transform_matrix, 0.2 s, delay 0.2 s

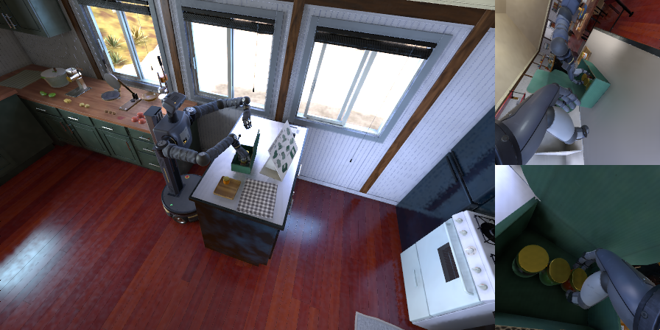R 619 -27 38, -2 -14 -99, 99 -17 0, 46, tips 16 17 124, 25 78 125, 6 78 125, -10 42 56, -22 42 51. L 581 265 164, 41 -20 -89, 8 98 -18, 45, tips 15 -17 124, 21 -76 125, 4 -76 125, -12 -77 121, -28 -79 109. Base. Camera 884 -1241 1327, -13 67 -73, 97 23 4
right matrix: 0.170 0.985 -0.021 0.619 0.975 -0.172 -0.139 -0.027 -0.140 0.003 -0.990 0.038; gripper: 0.046; thumb: 0.016 0.017 0.124; index: 0.025 0.078 0.125; middle: 0.006 0.078 0.125; ring: -0.010 0.042 0.056; little: -0.022 0.042 0.051
left matrix: -0.907 0.079 0.413 0.581 -0.006 0.980 -0.201 0.265 -0.420 -0.185 -0.888 0.164; gripper: 0.045; thumb: 0.015 -0.017 0.124; index: 0.021 -0.076 0.125; middle: 0.004 -0.076 0.125; ring: -0.012 -0.077 0.121; little: -0.028 -0.079 0.109
base: 0.000 0.000 0.000

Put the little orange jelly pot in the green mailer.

right matrix: 0.171 0.985 -0.022 0.619 0.975 -0.172 -0.139 -0.027 -0.141 0.002 -0.990 0.050; gripper: 0.056; thumb: 0.015 0.012 0.124; index: 0.023 0.082 0.125; middle: 0.006 0.082 0.125; ring: -0.010 0.041 0.064; little: -0.022 0.041 0.056
left matrix: -0.907 0.079 0.413 0.581 -0.006 0.980 -0.201 0.265 -0.420 -0.184 -0.888 0.165; ring: -0.012 -0.076 0.121
